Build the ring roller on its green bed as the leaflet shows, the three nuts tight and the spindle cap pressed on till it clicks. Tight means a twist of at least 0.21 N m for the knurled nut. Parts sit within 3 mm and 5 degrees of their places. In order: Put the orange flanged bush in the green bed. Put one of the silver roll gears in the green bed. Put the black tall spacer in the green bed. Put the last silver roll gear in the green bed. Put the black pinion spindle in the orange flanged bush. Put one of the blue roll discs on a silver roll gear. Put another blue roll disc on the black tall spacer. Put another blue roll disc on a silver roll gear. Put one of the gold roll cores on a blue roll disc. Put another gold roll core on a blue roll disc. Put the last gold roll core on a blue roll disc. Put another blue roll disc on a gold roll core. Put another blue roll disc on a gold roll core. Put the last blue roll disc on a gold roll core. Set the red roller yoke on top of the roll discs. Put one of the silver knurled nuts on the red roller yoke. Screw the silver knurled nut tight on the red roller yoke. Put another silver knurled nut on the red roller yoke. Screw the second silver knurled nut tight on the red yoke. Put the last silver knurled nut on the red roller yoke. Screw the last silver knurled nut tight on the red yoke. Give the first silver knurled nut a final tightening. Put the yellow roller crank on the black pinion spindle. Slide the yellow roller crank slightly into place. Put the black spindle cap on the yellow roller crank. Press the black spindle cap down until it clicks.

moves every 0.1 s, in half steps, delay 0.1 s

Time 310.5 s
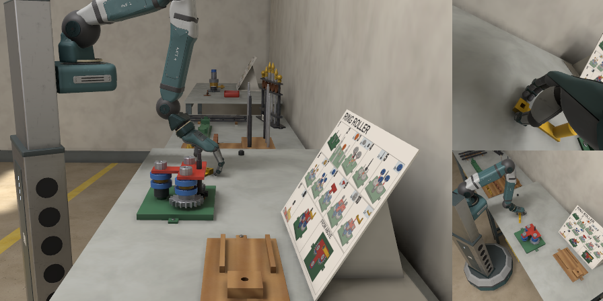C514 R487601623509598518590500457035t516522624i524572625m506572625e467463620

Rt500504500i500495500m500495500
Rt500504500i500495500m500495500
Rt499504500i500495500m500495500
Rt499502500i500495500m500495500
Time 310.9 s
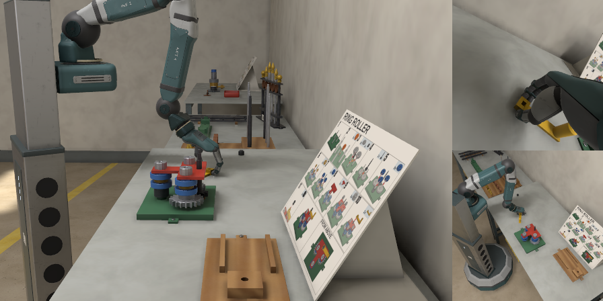C514 R487601623509598518590500457024t516526625i524566626m506566625e467463620

Rt500499500i500500499m500495500
Rt500507498i500497499m500498499
Rt502521494i499492497m500494497
Rt503532488i498486495m499489494
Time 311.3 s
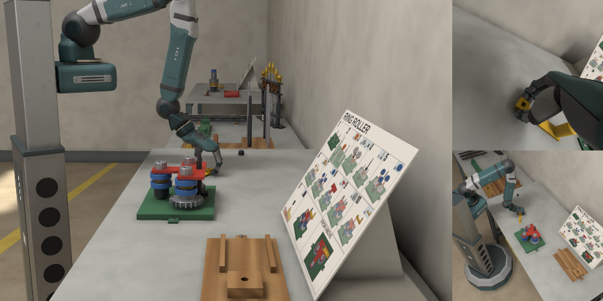C514 R487601623509598518590500457022t515526624i524565625m506563625e467463620

Rt503533487i497484494m499486493
R500496500i497483494
R500476496t504531488
R498452489500502500500
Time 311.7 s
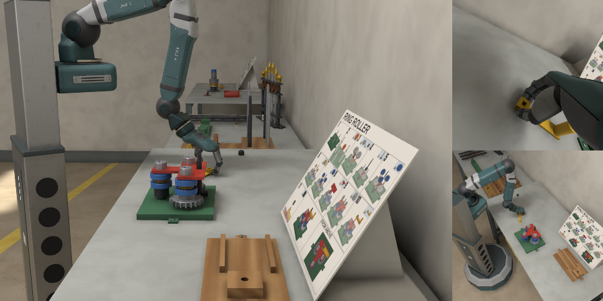C514 R487601623509598518590500457019t515529624i523564625m506563625e467463620

R498434473500508500500
R494424455500514500500
R492424435500518500500
R491428422500522500500
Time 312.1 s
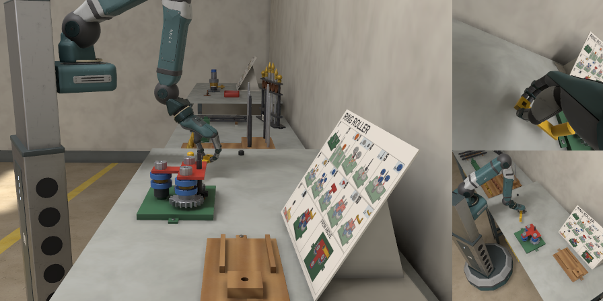C514 R487587616510598518587500451019t515529624i523564625m506563625e460450618

R489434414500524500500
R490434411500524500500
R489436409498522501500
R488438408498522501500
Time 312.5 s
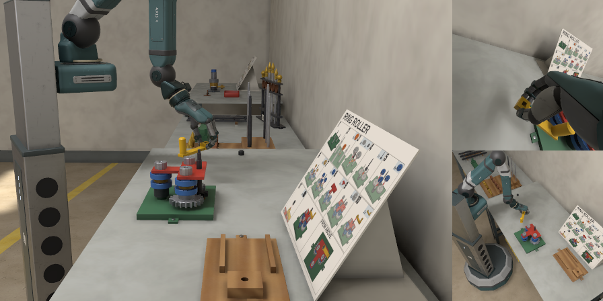C514 R485573600513598516577500437019t515529624i523564625m506563625e447436610

R487446403498524501500
R487452399500524500500
R488460396500524500500
R488464396498522501500
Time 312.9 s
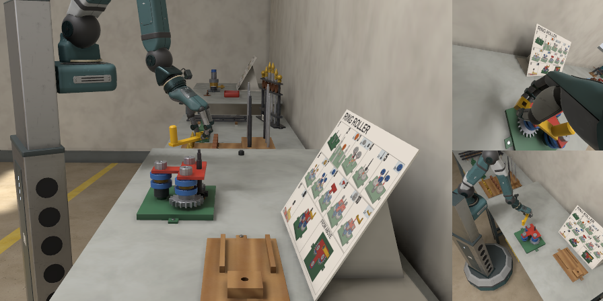C514 R483563580516598514566500425019t515529624i523564625m506563625e435428606

R486474401498520501500
R487482410498518501500
R488498428500514500500
R490508448500510500500
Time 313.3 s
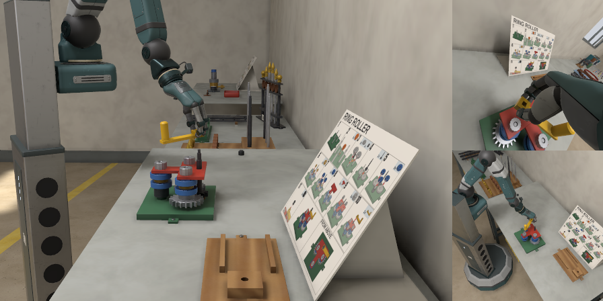C514 R481558562517598511555500416019t515529624i523564625m506563625e428426601

R492510470
hold
R498500497498500501500
hold
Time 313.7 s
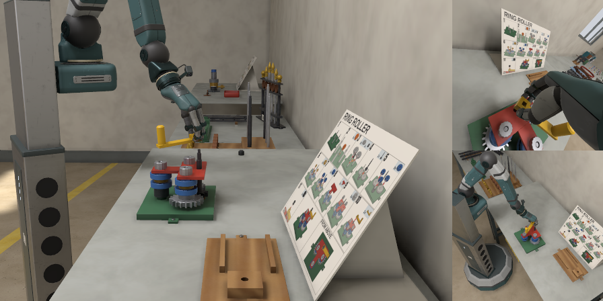C514 R480559557517598511552500415019t515529624i523564625m506563625e428427597

R499500498497500499500
R500504493494502494500
R502508487489502490500
R504512484486504485500
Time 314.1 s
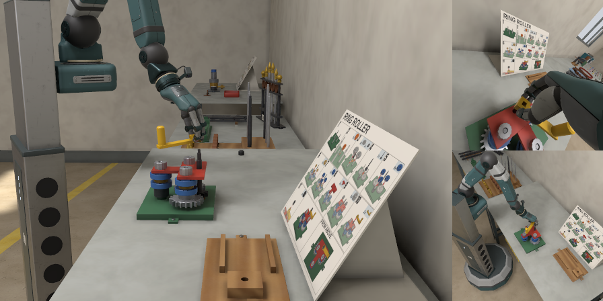C514 R480560555520598508552497414019t515529624i523564625m506563625e428428597

R504514484485504483500
R504514486488502488500
R501514490491502493500
R500516496
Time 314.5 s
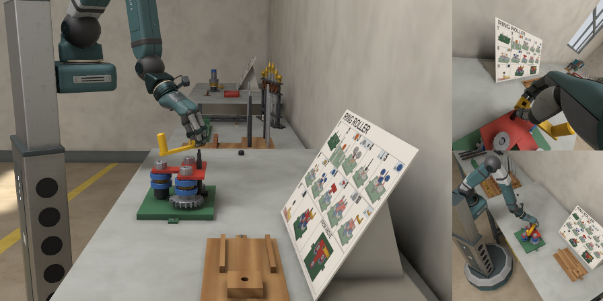C514 R482563552530595499549484414019t515529624i523564625m506563625e432434592

R497514499
R494512501
R489508502
R491506501
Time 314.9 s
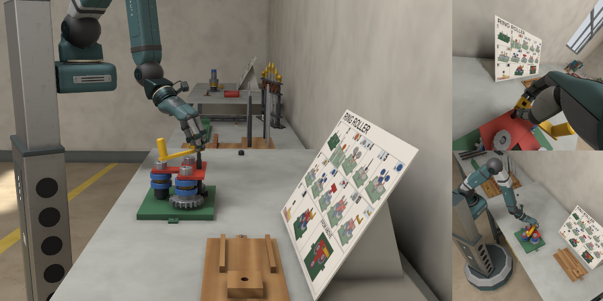C514 R481566552530595498549483414019t515529624i523564625m506563625e433436591

R496508500
R500508500
R504506500499496503500
R509504499497492506500
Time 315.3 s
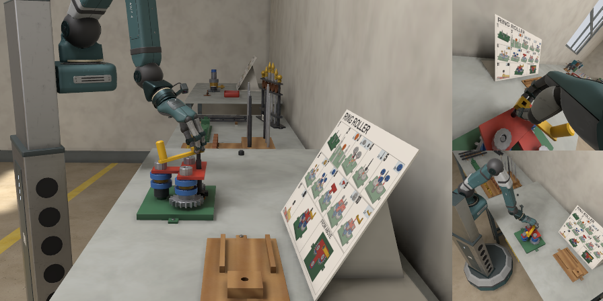C514 R481567552530595498549483414019t516529624i523564625m506563625e434437590

R511504498494490510500
R508504498495488512500t502530488
R506506499498490513500
R506508499505492516500
